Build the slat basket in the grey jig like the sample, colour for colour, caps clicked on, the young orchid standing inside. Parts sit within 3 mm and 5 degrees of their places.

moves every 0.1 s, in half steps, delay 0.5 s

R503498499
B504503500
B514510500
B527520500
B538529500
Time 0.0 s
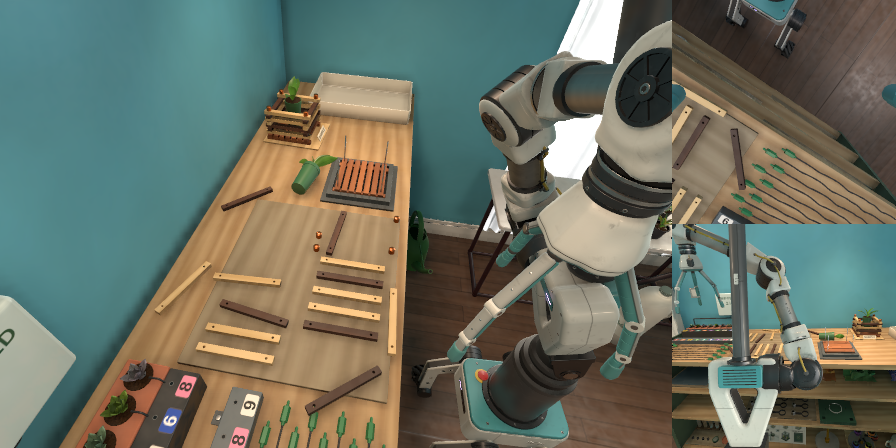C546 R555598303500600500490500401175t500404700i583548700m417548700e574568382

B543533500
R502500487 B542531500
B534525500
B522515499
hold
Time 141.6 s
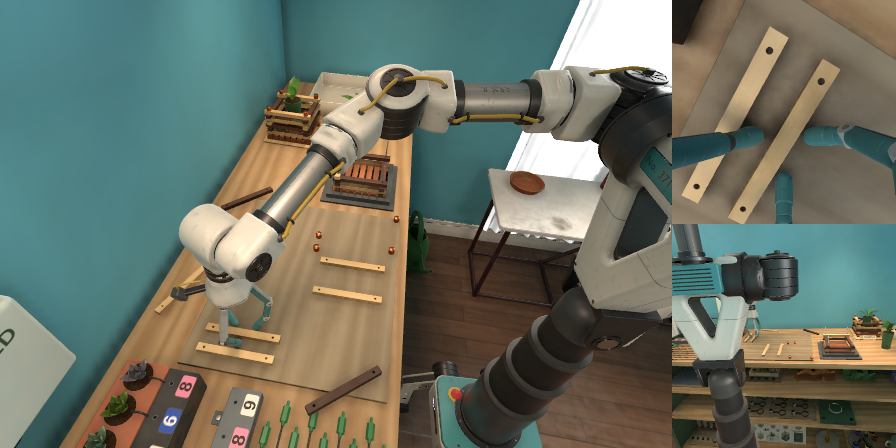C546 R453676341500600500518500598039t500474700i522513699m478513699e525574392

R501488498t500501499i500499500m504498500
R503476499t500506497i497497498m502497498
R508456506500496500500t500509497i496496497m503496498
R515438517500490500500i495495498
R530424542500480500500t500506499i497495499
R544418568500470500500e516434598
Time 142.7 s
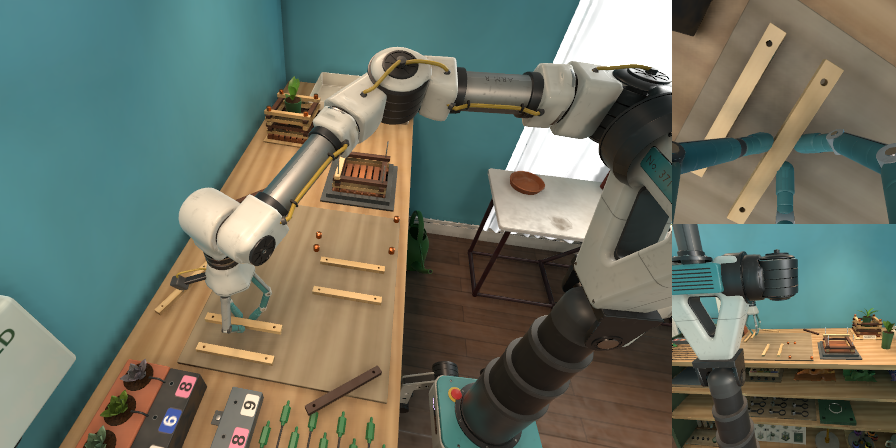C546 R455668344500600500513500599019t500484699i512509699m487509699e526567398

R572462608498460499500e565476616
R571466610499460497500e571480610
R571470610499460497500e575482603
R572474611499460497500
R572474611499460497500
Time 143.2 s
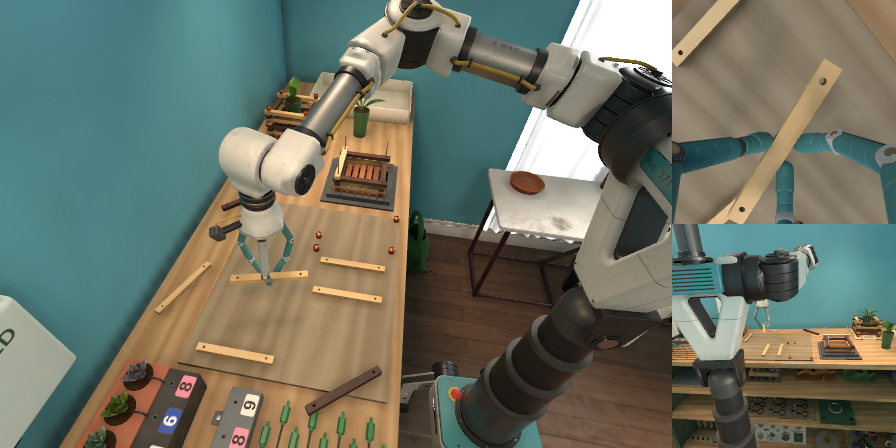C546 R468655365499600499485501599018t500483700i512508699m487508699e534554425

R574478612499460497500i499494499m501495499
R572478611498460499500
R572480611501460498500e600512584
R572480611501460498500e601512575
R572482611501460498500e604512567
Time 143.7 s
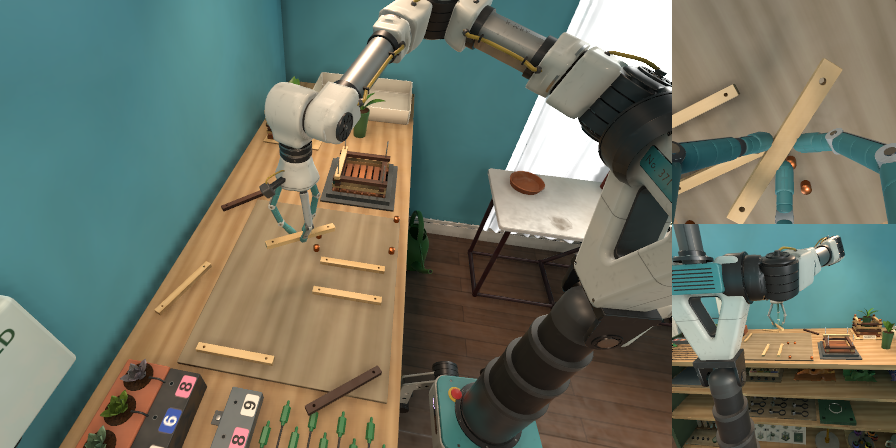C546 R483648388500600497457502590019t500483700i513508699m487508699e550549449

R572484611499460497500
R574486612499460497500
R574486612499460497500
R571488613501460498500
R571490613501460498500
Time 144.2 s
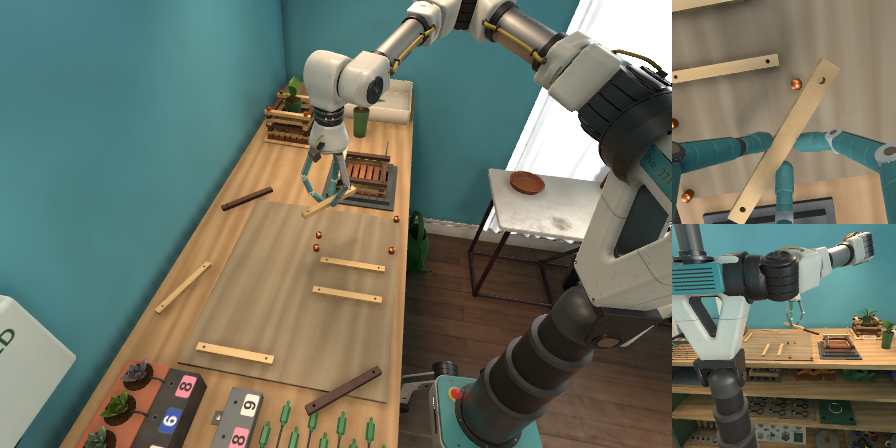C546 R498644413501600497433503574019t500483700i513508699m487508699e570551467

R571492613501460498500e607538531
R572494611499462497500
R566496599499464497500
R559500585501470498500
R544500568501476498500
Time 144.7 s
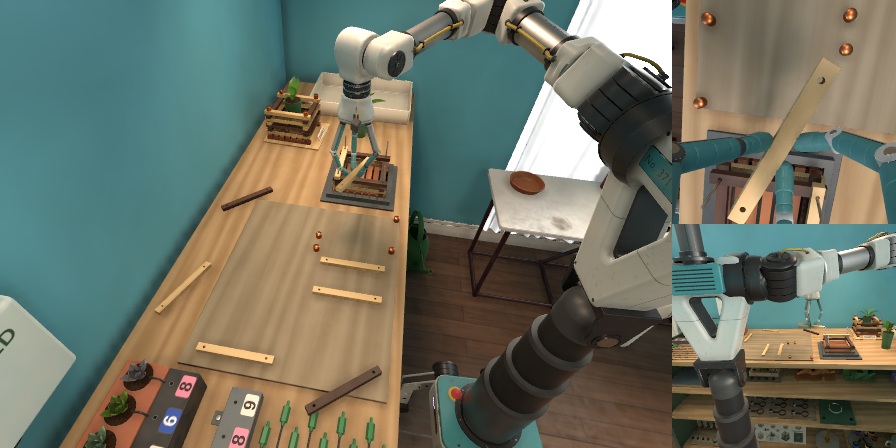C546 R514641437503600497414504551019t500483700i513508699m487508699e594557479

R535502552501480498500
R524502533
R515504520501492498500
R509502508
hold
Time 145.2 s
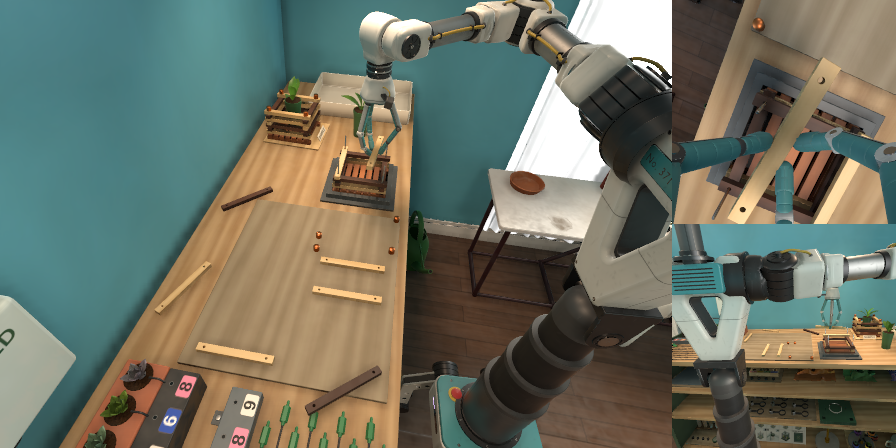C546 R528641459505600497404505526019t500483700i513508699m487508699e614566484

R503498499502500501500
R502498497
hold
hold
R515506503503500502500
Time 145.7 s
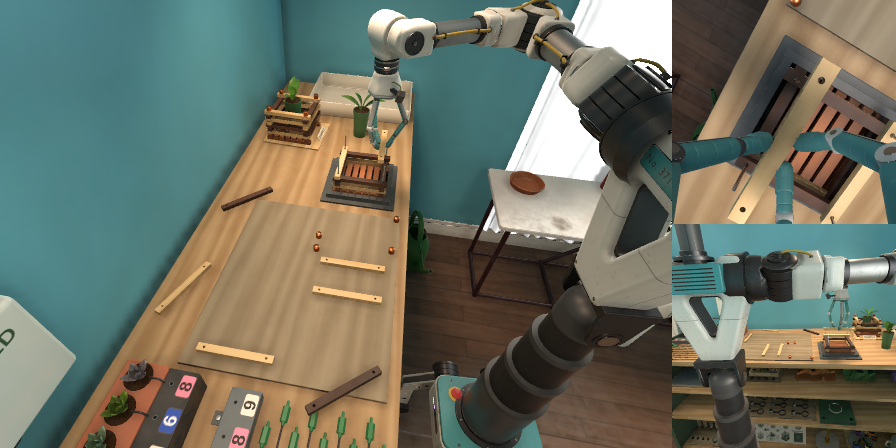C546 R533642467506600497402506517019t500483700i513508699m487508699e620569485

R529514507505502503500
R529520507
R519518503
R506514499
R501512498
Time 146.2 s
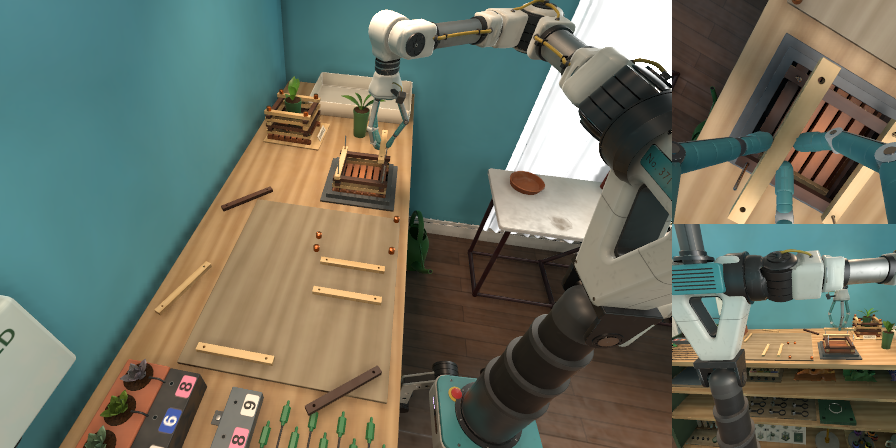C546 R533642468505600498402506517019t500483700i513508699m487508699e620569485

R501510498
R501508498
R501508498
R502506497
hold
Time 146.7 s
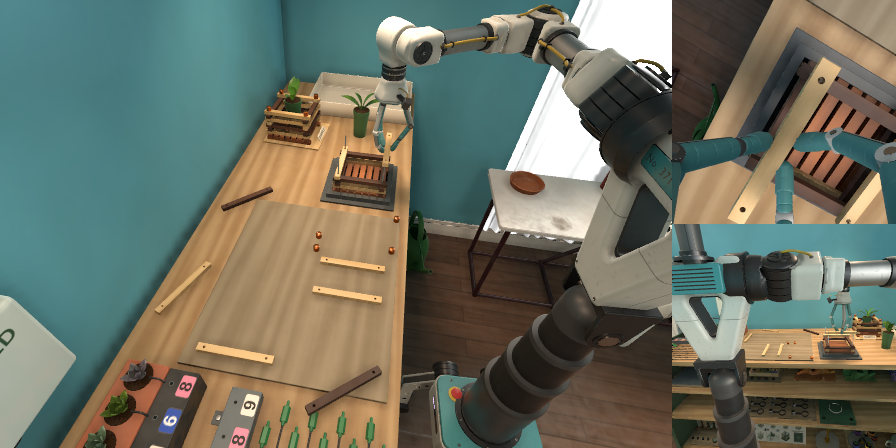C546 R537646469504600500402504518019t500483700i513508699m487508699e625572485

R502500497
hold
hold
hold
R502506497
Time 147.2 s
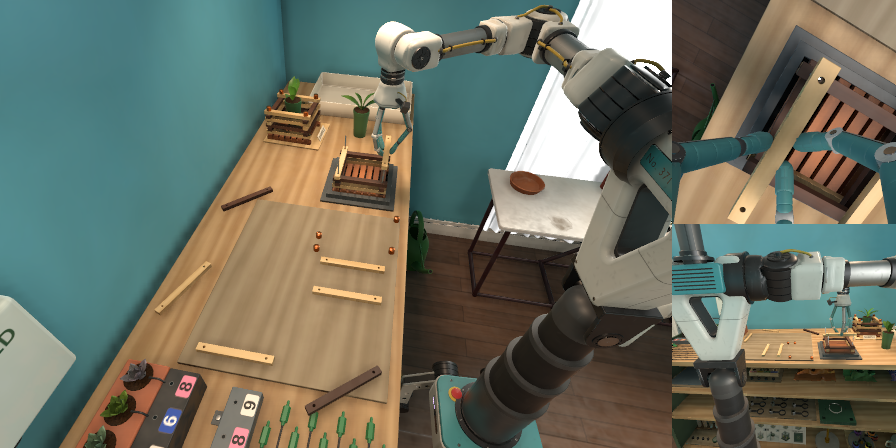C546 R537648469504600500402504518019t500483700i513508699m487508699e625572485

R502518497
R502534497
R501546498
R501550498
R501546498
R502534497
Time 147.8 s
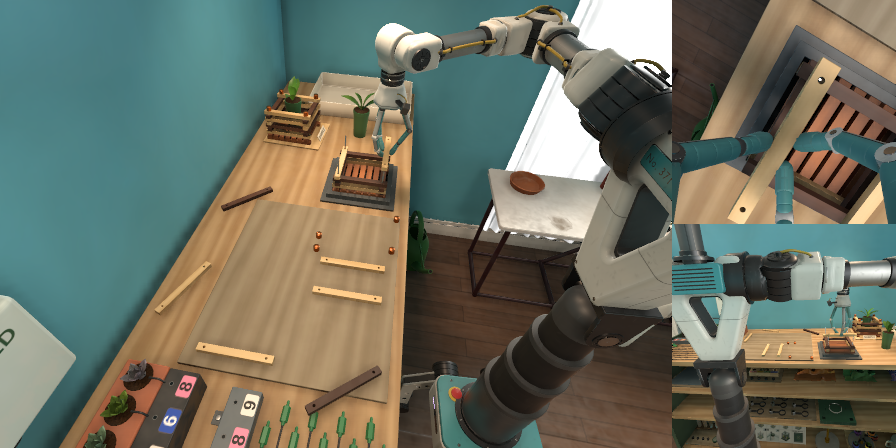C546 R537649469504600500402504518019t500483700i513508699m487508699e625572485

R502524497
hold
hold
hold
hold
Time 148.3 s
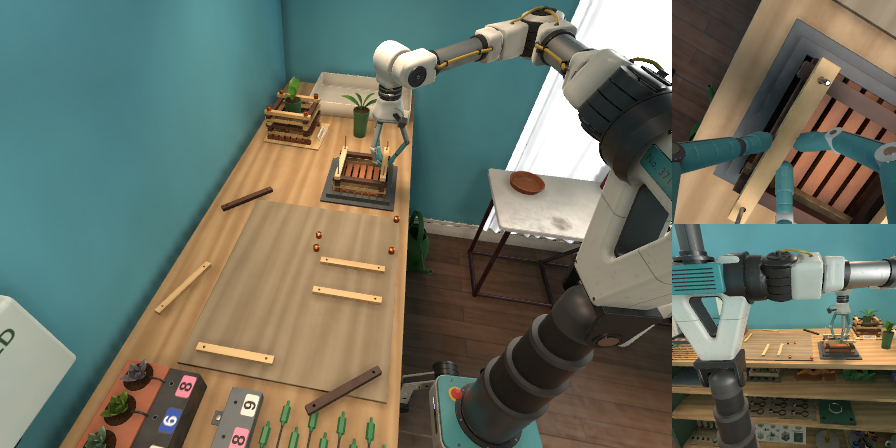C546 R537658469504600500402504518019t500483700i513508699m487508699e624572485

R502498497t500504499i499498499m500498499
R501500498t500501500i500500501m500500501
Rt500499500i501500500m499500500
R501496498t500498500i502500500m498500500
R502484497t500498500i503501500m497501500
R501468496t500498500i503501500
R496444488502494501500t500493500i507504500m493504500
